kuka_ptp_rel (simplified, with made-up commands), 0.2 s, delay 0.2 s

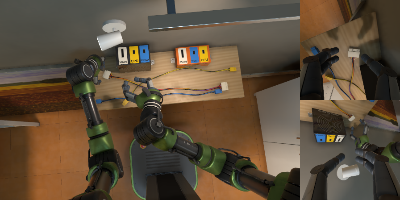R joints -60 -2 120 -53 -92 -51, 433 125 1112, 65 48 -59, -50 85 15, 25, tips 0 -21 145, 12 20 147, -12 20 147. L joints 13 4 93 25 -66 138, 537 284 907, -2 1 -100, 91 -42 -2, 54, tips 0 37 145, 12 -35 146, -12 -35 146. Torso joints 762. Base. Camera 254 75 1952, 13 -1 -99, -9 -100 0

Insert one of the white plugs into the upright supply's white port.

R: PTP_REL {A1 0.14, A2 0.05, A3 -0.09, A4 0.48, A5 -0.64, A6 0.75}
R: GRIP(24.7)
L: PTP_REL {A1 -0.13, A2 0.06, A3 -0.29, A4 -0.02, A5 0.26, A6 0.03}
L: GRIP(54.8)
